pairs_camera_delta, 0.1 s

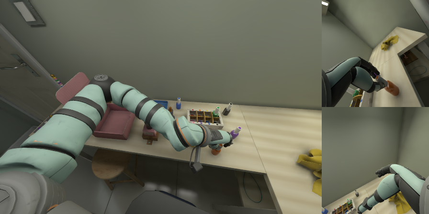R 315 -19 78, -31 -3 95, 89 -36 28, 81, tips 13 -10 103, 18 89 104, 3 90 105. L 212 139 385, 39 56 73, -90 40 18, 21, tips 13 -23 105, 17 -56 106, 3 -56 105. Base. Head 19 36. Camera 472, -8 -66 -75

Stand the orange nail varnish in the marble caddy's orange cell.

R: position x=+0 y=+0 z=+0 | L: position x=+1 y=+4 z=+4 rotation rx=+0.1 ry=+0.0 rz=+0.0 grip=-1 thumb thumb_x=+0 thumb_y=+0 thumb_z=+0 index index_x=+0 index_y=+0 index_z=+0 middle middle_x=+0 middle_y=+1 middle_z=+0 | base forward=+0 left=+0 turn_left=+0.0 | head pan=-0.1 tilt=-0.1
